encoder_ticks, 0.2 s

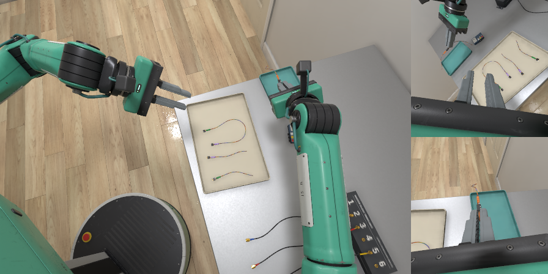R joints 67 41 -67 83 -101 43 -25, 789 -169 128, 56 55 -61, 79 -57 22, 4. L joints 62 30 -58 124 -131 71 -14, 552 -27 225, 51 -62 -59, -81 -12 -57, 20. Torso joints 586. Camera 401 -262 685, 23 27 -93, 65 -76 -6
2816,2510,1283,2991,903,2541,1761,4,2756,2385,1384,3457,561,2851,1894,20,586

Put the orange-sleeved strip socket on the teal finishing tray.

2808,2477,1274,2947,839,2524,1883,0,2756,2385,1384,3457,562,2851,1894,20,586
